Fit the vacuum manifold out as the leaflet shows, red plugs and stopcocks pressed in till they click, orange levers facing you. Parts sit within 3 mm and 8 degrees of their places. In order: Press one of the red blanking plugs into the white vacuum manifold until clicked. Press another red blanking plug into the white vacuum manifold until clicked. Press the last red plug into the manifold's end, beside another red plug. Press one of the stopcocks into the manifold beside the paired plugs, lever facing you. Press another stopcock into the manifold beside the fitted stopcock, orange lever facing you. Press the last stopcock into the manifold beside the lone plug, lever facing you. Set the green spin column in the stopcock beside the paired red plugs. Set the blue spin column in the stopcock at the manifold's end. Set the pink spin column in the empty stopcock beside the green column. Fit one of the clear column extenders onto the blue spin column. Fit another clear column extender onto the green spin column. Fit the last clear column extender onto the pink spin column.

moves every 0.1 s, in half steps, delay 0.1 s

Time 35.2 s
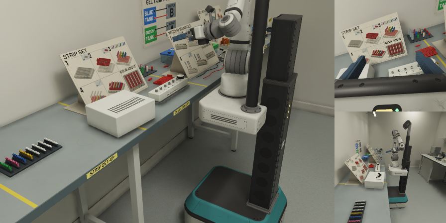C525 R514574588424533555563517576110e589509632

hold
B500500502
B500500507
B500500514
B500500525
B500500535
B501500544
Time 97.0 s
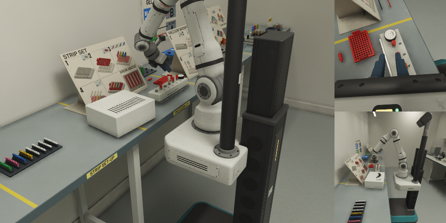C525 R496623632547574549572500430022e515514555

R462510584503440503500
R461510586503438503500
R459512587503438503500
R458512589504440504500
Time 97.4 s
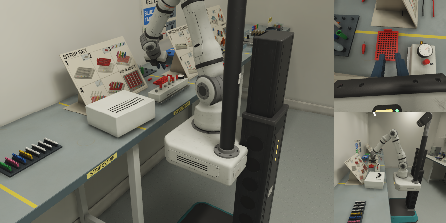C525 R488625651520573565595502468022e516515560

R455510589504440504500
R455508589503440503500
R459510581501444501500
R463508569500454500500
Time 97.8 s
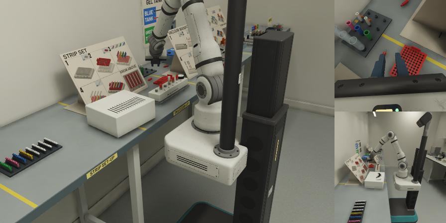C525 R479627670490572569599504510022e518519569

R464506561501462499500
R462504563500464497500
R454506575498462496500
R445506588497462494500
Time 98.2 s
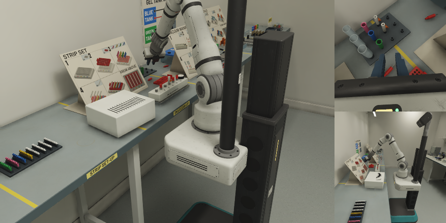C525 R471629683472572563592502539022e517525580

R443506594494466492500
R448504593491470492500
R461502576493480493500
R476502554494488495500
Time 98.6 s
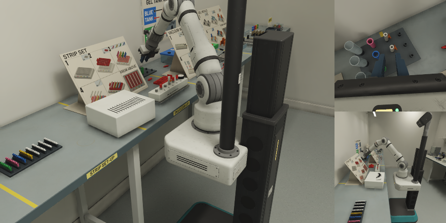C525 R459630703462577551580500560022e514538595

R486500528
hold
R500498500500500500500
hold
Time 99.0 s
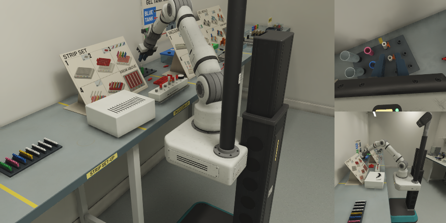C525 R457630708461579548578500563022e512545601

hold
R492508506
R486518512
R488534511
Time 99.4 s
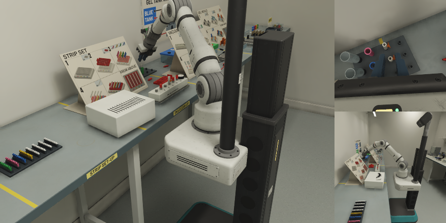C525 R456631708461579548578500563022e512545602

R495540506
R499536501
R499528501
R500516500
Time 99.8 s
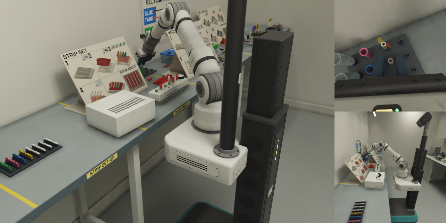C525 R455639710462579548578500563022e510550605

hold
hold
R500498500
R500500500500500500478
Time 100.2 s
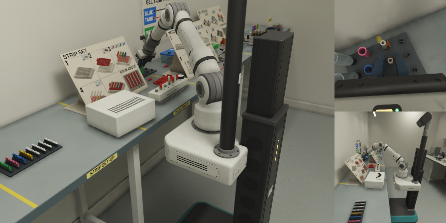C525 R455640710462579548578500563022e510551605

hold
hold
hold
R500496500
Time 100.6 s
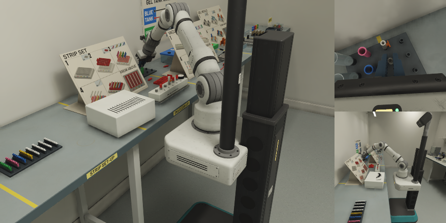C525 R455641710462579548578500563011e510551605

R500482500
R501466499501500501500
R505456488503502503500
R511456475506506503500
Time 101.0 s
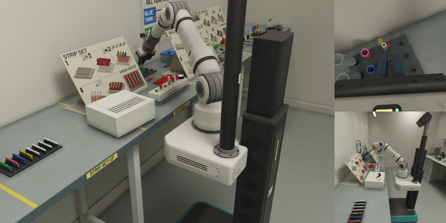C525 R455636709461578549578500562011e510549604

R521452449510512507500
R534450426513518509500
R543460420509520508500
R540478426505520507500
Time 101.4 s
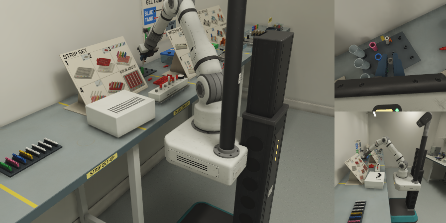C525 R460625698463572559584500554011e514536593

R536490430502518507500
R537492417499526507500
R540496399498536509500
R537500393498540509500
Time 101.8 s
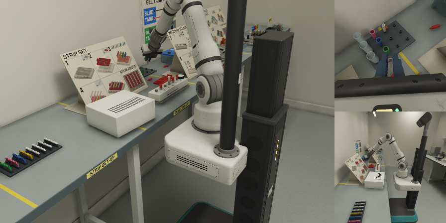C525 R469622681470570565592504538011e518524579

R533504401496542504500
R531506406497544500500
R530506404494550497500
R533502398494556497500
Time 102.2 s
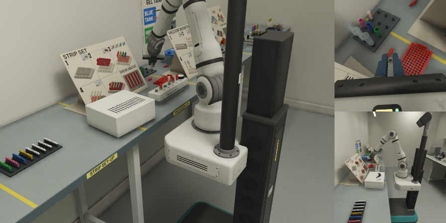C525 R476623659490570570599507507011e519516565

R533502395491558498500
R530500395491558498500
R526498397490560499500
R524496398490560499500
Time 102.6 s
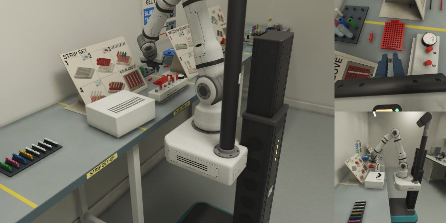C525 R483623637520574564594505465011e518513554

R525496401490558499500
R522496404492556500500
R517496421494546500500
R511496446496534499500
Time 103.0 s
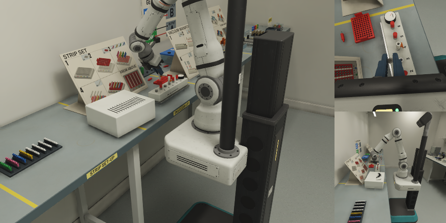C525 R488622615543578546572502431011e517512548

R504498471497520500500
R500498492
hold
hold
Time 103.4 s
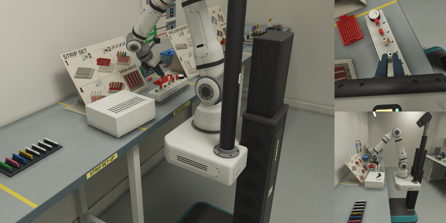C525 R490622609548579539563500422011e517512547

hold
hold
R512504511
R522508520
R524510521
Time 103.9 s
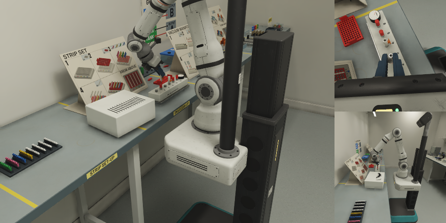C525 R491622611548579539563500422011e517512547

R516512515
R510514509
R506514505
R503514503
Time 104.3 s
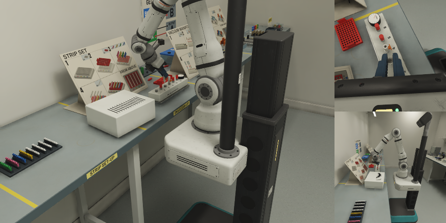C525 R494625614548579539563500422011e517512549

R500516500
R500516500
R500512500
R500510500
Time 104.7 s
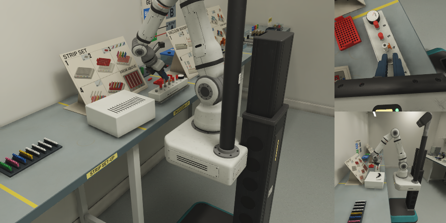C525 R495628614548578539563500422011e515513551

R500508500
hold
hold
R500506500
R500512500
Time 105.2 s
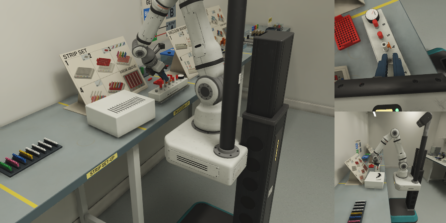C525 R495630614548579539563500422011e514513552

R500516500
R500522500
R500526500
R500528500
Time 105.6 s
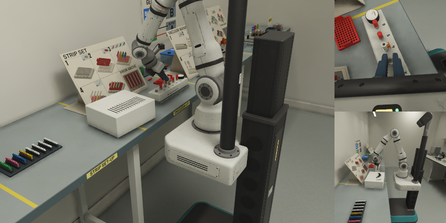C525 R495630614549578540563501422011e513514552

R500530500
R500528500
R500522500
R500516500
R499508501
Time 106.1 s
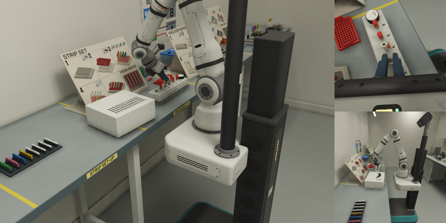C525 R495630614549577540563501422011e513514552

R499502501
R499500501
hold
hold
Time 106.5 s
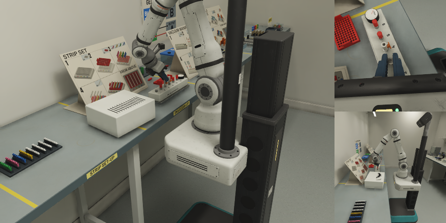C525 R495630614548578539563500422011e514514552

R499500501500500500511
hold
hold
hold
hold
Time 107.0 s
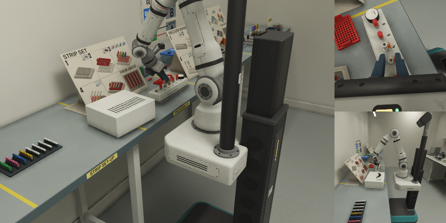C525 R495630614548579539563500422022e514514552

hold
R501490499
R501472499
R497464506501496501500
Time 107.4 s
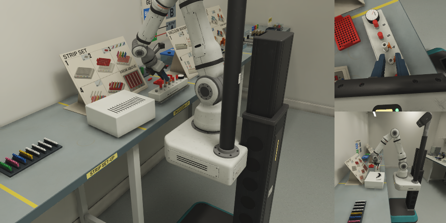C525 R495628614548579539563500422022e514513552

R494470519501490501500
R485482543503476500500
R474492574506460500500
R465500592507448498500
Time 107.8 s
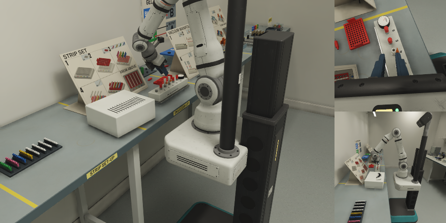C525 R492623621542578546572502431022e518512549

R463504601507442498500
R462506605508438500500
R463508610508438500500
R461508613507438501500
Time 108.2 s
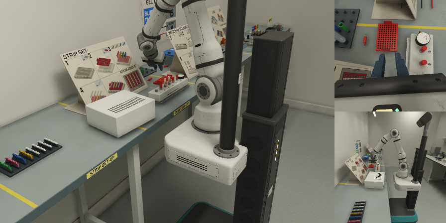C525 R485624643519575563594504467022e517513555

R461506613507438504500
R462504608506438503500
R463506601503442503500
R460506601501444501500
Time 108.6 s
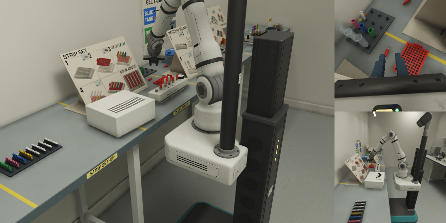C525 R476625667489572569599505511022e518517567

R450508609500446500500
R437510615500448497500
R427512614501456496500
R425512607500462494500
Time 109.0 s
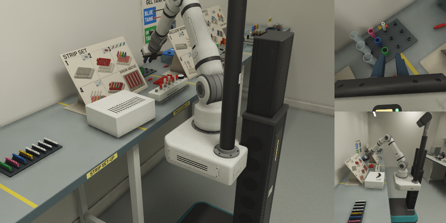C525 R465627690464572560588504547022e517527584

R426510600498470493500
R435512590498476493500
R452510565498484496500
R471506541500490497500
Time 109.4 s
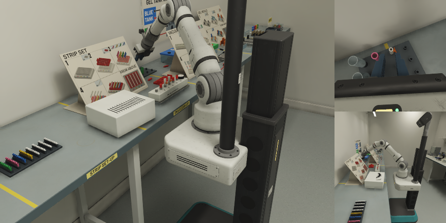C525 R450630709457575550576500565022e510545601

R487500521
R495500506500500500500
hold
hold
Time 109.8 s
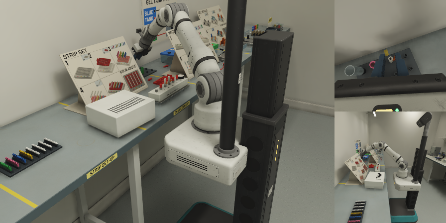C525 R448630713456575549574500567022e508551605

R493508507
R489518512
R489534509
R493540505
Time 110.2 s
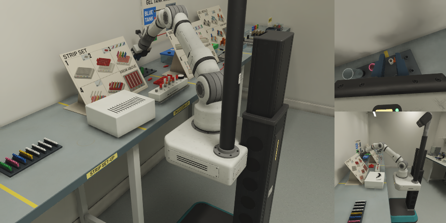C525 R446633715456575549575500567022e508554606

R497536503
R499526501
R500514500
hold
